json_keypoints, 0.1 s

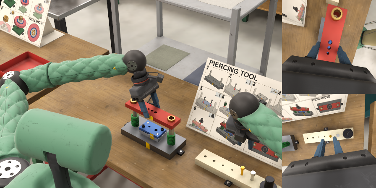R 627 -274 181, 30 -1 -95, -5 -100 0, 26. L 666 113 147, -5 -35 -93, -99 14 0, 56. Camera -406 -551 1149, 67 45 -59, 52 -85 -4
{"right": {"points": [590.6, -272.2, 295.4, 628.2, -250.6, 181.2, 626.1, -296.8, 181.1]}, "left": {"points": [672.7, 155.7, 259.2, 628.6, 118.5, 147.3, 703.9, 107.8, 147.0]}}

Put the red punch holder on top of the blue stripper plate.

{"right": {"points": [590.4, -272.6, 295.5, 628.0, -250.9, 181.2, 625.9, -297.2, 181.1]}, "left": {"points": [672.5, 156.3, 254.2, 634.3, 118.0, 142.4, 697.8, 109.1, 142.1]}}
